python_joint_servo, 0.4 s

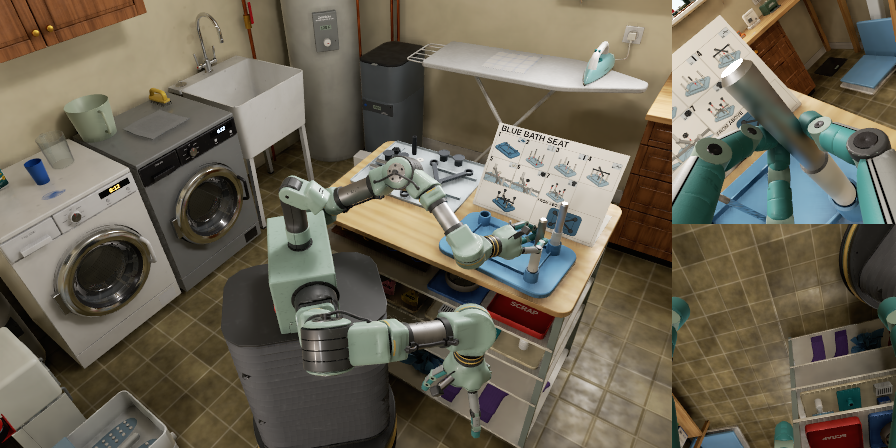R joints 3 134 -6 110 -75 89 74, 334 -457 963, 0 0 -100, 0 100 0, 142, tips 0 -82 147, 71 41 147, -71 41 147. L joints 126 -15 -127 79 -150 94 -3, 675 -61 1025, 93 28 -22, 28 -96 -4, 14, tips 0 22 151, 5 -10 147, -8 -10 149. Torso joints 179. Base. Camera 68 -1017 1952, 5 78 -63, 99 -13 -9
right.servo_j([0.050, 2.334, -0.109, 1.920, -1.303, 1.551, 1.300])
right.gripper.move(0.142)
right.move_thumb(0.000, -0.082, 0.147)
right.move_index(0.071, 0.041, 0.147)
right.move_middle(-0.071, 0.041, 0.147)
left.servo_j([2.196, -0.254, -2.222, 1.371, -2.614, 1.639, -0.049])
left.gripper.move(0.014)
left.move_thumb(0.000, 0.022, 0.151)
left.move_index(0.005, -0.010, 0.147)
left.move_middle(-0.008, -0.010, 0.149)
torso.move(0.179)
base.move(0.000, 0.000, 0.000)

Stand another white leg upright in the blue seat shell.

left.servo_j([2.189, -0.257, -2.226, 1.374, -2.619, 1.641, -0.041])
left.gripper.move(0.000)
left.move_thumb(0.000, -0.004, 0.140)
left.move_index(-0.004, 0.007, 0.138)
left.move_middle(0.002, 0.005, 0.142)
